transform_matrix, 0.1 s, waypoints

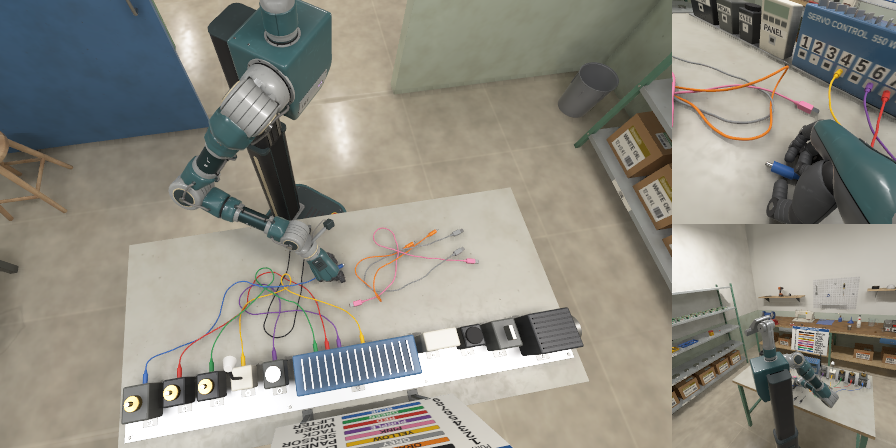R 352 -258 -4, 22 35 -91, 85 -53 0, 12, tips 18 27 106, 17 66 107, 7 43 74, -10 40 66, -21 39 59. Base. Camera 497 -543 1142, -19 34 -92, 86 50 1
matrix: 0.483 0.849 0.216 0.352 0.775 -0.529 0.346 -0.258 0.408 0.000 -0.913 -0.004; gripper: 0.012; thumb: 0.018 0.027 0.106; index: 0.017 0.066 0.107; middle: 0.007 0.043 0.074; ring: -0.010 0.040 0.066; little: -0.021 0.039 0.059
base: 0.000 0.000 0.000

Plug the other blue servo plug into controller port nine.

matrix: 0.481 0.849 0.220 0.352 0.776 -0.529 0.343 -0.258 0.407 0.006 -0.913 -0.005; gripper: 0.005; thumb: 0.018 0.032 0.106; index: 0.019 0.060 0.108
base: 0.001 0.000 0.000
